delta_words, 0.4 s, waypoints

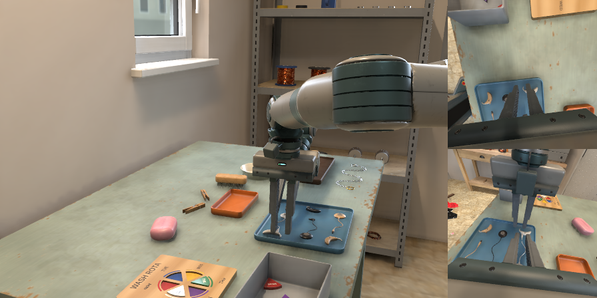R 145 407 1023, -26 57 -78, -95 0 32, 17. L 133 425 950, 0 100 -1, -95 0 31, 20. Camera 1260, 0 25 97, 100 -1 0

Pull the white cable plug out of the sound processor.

R left 8 down 15 near 20 tipaway 0 L left 1 down 16 near 1 tipaway 0
